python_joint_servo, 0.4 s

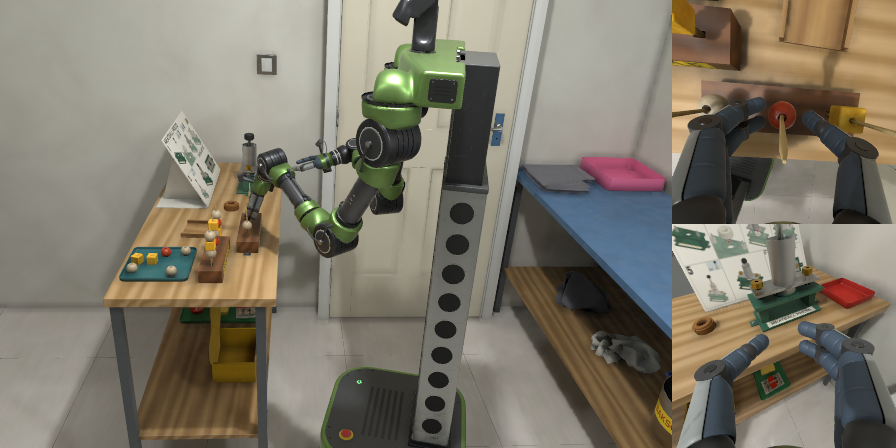R joints 61 7 101 77 -99 29, 502 -555 121, 93 -14 -34, -15 -99 0, 32, tips 0 -26 146, 12 24 147, -12 24 147. L joints -39 22 97 10 -76 137, 561 -139 89, 34 9 -93, 25 -97 0, 40, tips 0 29 145, 12 -28 147, -12 -28 147. Torso joints 554. Base. Camera -45 1581 904, 16 -89 -42, -98 -20 4
right.servo_j([1.072, 0.130, 1.757, 1.339, -1.727, 0.513])
right.gripper.move(0.032)
right.move_thumb(0.000, -0.026, 0.146)
right.move_index(0.012, 0.024, 0.147)
right.move_middle(-0.012, 0.024, 0.147)
left.servo_j([-0.678, 0.390, 1.694, 0.171, -1.329, 2.393])
left.gripper.move(0.040)
left.move_thumb(0.000, 0.029, 0.145)
left.move_index(0.012, -0.028, 0.147)
left.move_middle(-0.012, -0.028, 0.147)
torso.move(0.554)
base.move(0.000, 0.000, 0.000)

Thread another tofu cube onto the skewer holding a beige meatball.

left.servo_j([-0.678, 0.476, 1.781, 0.167, -1.499, 2.421])
left.move_thumb(0.000, 0.028, 0.145)
